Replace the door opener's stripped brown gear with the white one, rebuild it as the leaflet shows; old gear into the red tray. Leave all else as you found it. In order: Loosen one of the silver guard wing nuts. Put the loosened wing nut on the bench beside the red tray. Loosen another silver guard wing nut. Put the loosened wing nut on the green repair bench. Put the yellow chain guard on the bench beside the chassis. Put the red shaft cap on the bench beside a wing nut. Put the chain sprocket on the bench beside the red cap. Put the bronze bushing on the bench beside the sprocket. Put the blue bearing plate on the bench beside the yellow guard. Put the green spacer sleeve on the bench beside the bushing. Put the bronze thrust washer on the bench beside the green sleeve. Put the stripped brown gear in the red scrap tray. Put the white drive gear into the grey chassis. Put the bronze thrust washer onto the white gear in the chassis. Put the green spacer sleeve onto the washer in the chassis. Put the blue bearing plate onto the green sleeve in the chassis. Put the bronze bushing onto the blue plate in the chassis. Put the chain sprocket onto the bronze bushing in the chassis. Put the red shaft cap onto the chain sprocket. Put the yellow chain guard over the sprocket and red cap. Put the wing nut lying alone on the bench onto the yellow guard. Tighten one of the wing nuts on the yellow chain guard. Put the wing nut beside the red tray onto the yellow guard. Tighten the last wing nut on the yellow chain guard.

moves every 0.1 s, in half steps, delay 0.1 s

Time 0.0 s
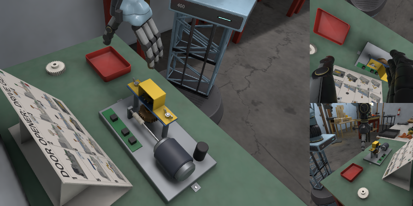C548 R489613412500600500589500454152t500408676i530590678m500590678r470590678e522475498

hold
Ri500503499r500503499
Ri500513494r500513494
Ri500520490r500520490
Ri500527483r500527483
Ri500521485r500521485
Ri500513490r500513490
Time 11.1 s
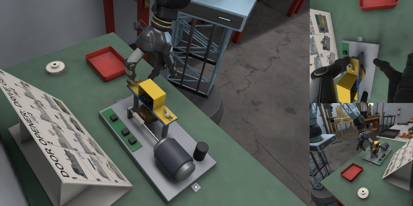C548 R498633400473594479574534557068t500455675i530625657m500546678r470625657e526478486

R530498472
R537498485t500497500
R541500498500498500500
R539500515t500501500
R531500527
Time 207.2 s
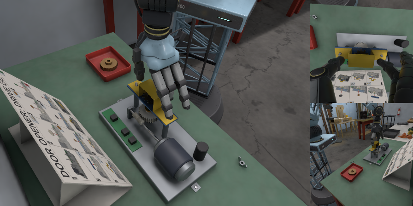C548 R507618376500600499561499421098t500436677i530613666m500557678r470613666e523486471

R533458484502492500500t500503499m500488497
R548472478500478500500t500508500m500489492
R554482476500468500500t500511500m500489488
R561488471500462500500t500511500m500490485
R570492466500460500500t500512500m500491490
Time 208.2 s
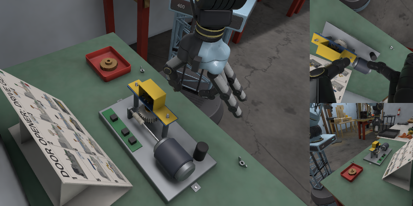C548 R535611362500600500593500462042t500458667i530624657m500523660r470624657e529488465

R565542470500460500500t500510493
R561550473500460498500t500508498m500498500
R559554473498462499500t500506500
R557556474498462500500t500505501
R559558473498460500500t500506501
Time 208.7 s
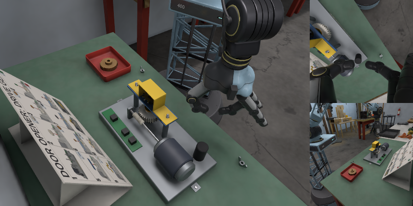C548 R551623355500600500600500496026t500471657i530624657m500520660r470624657e529496454

R557558474500460500500
R555558474500462498500t500501500m500499500
R557556474498462499500t500502499i500499501m500495498r500499501
R559556473498460499500t500501500i500500499m500500499r500500499
R555556474498460500500t500501500m500499500
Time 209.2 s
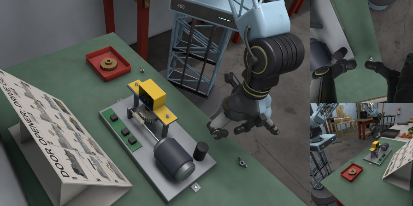C548 R566638348500600501595500531019t500476658i530624658m500518659r470624657e531508441

R552554475498462500500t500502500i500502498m500502501r500502498
R548548476498462500500i500505496
R542542479498466500500
R533538484500478500500i500503497
R525532486500492498500
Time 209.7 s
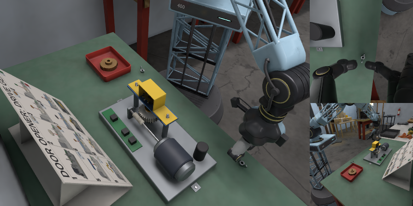C548 R578651342500600501580500560019t500477658i530625657m500519660r470623659e535520431

R516520490
R507512494
hold
hold
hold
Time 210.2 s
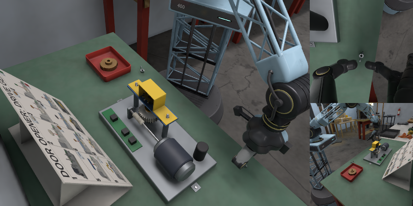C548 R581655340500600500579499561019t500477658i530625657m500519660r470623658e537525427

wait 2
R499516504500506500500
R499534506499510502500
R499546504500508502500
R500544502500504500500
R498530500
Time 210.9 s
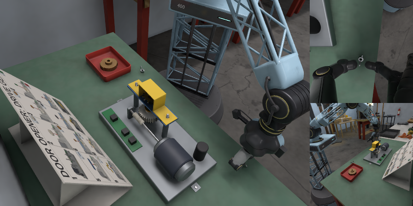C548 R581661340499600500582500557019t500477658i530625657m500519660r470623658e538526426

R498516500
hold
hold
R500500500t500502500m500499500r500501499
Rt500505500m500495500
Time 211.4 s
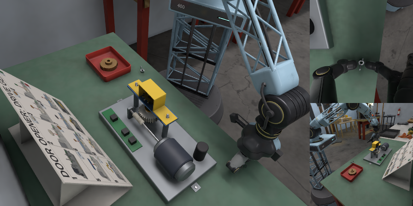C548 R581665340500600500582500557019t500478658i530625657m500519660r470623658e538529424

Rt500505500
Rt500504500m500495500r500502498
Rt500504500m500495500
Rm500495500
Rt500500499i500499501m500498499
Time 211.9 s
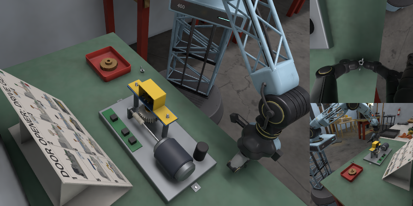C548 R581665340500600500582500557008t500483658i530625657m500514661r470622660e538529424

Rt500502497i500495504m500494496r500500499
Rt500505496i500493506m500491494r500496503
Ri500492506m500490494r500493505
Rt500507496i500492506m500489494r500494505
Ri500492506r500497502
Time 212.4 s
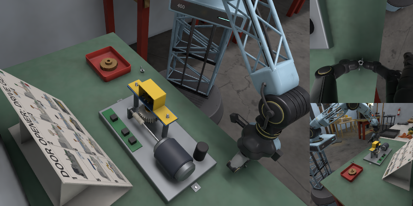C548 R581665340500600500582500557008t500482658i530617663m500513660r470612668e538529424

Ri500492505r500499501
Ri500492505r500498501
Ri500492505r500496502
R500498502i500492505
R500492502i500492505r500495503
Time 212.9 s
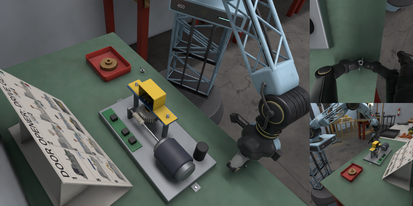C548 R581665340500600500582500557008t500482658i530605671m500513660r470607671e538529424

R496480501i500492504r500494503
R479458507
R461438516r500496502
R440428525500498500500i500498501r500496502
R427430528e448450550
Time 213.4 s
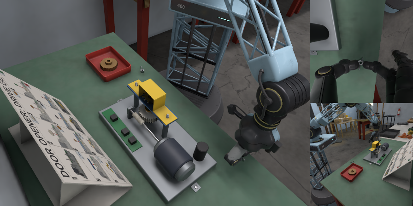C548 R576655343500600500582500557008t500482658i530596676m500513660r470600674e535523428

R417436531500496500500
R415438531r500497501
R417438533502498500500
R419438532502498500500
R415440533
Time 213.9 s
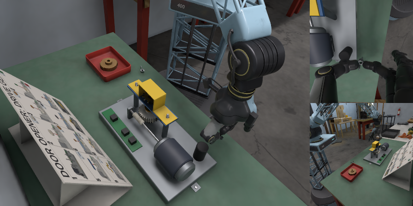C548 R555639351500600499581500559008t500482658i530595676m500513660r470595676e523510442

R415438531502498500500
R415442533502498500500
R413448534
R413464534500498502500
R419480530
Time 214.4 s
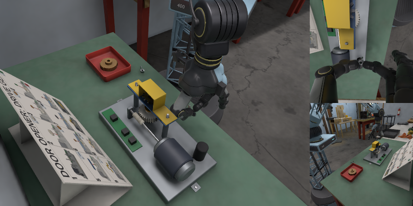C548 R534624359500600499580500560008t500482658i530595676m500513660r470595676e514501458

R439500521502498500500
R461508510
R484512500
R495508497500500502500
R502504500
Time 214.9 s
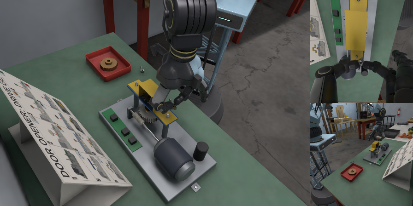C548 R522625363500600500579500561008t500482658i530595676m500513660r470595676e508500463

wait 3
R500500500
hold
hold
R492506494
R487514489
R485522487
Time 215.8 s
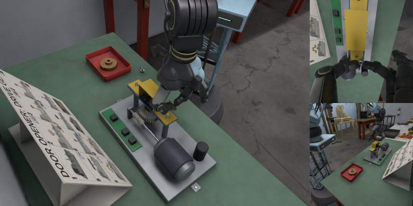C548 R522625362500600500579500561008t500482658i530595676m500513660r470595676e508500462

R489520490
R495512495
hold
hold
hold
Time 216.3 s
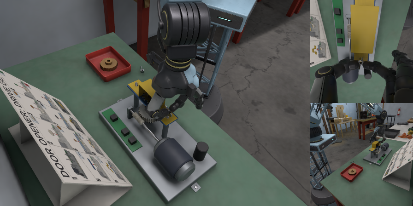C548 R520629360500600500579500561008t500482658i530595676m500513660r470595676e507503460

hold
R500502500
R500504498
R500506498
R500506500
R500508502
